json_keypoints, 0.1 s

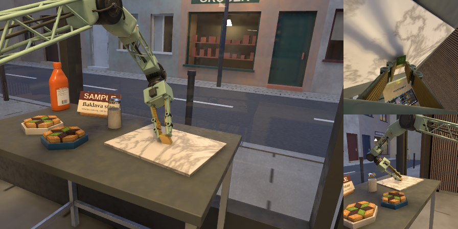R 829 -174 54, -60 -47 -64, 14 -86 50, 33. Base. Camera -41 -590 420, 88 39 -28, 42 -91 5
{"arm": {"points": [901.9, -117.2, 131.0, 825.9, -151.1, 40.6, 833.1, -196.5, 67.1]}, "base": [0.0, 0.0, 0.000]}

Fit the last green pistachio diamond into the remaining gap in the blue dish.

{"arm": {"points": [900.3, -117.2, 142.6, 825.0, -151.1, 51.6, 832.0, -196.4, 78.1]}}
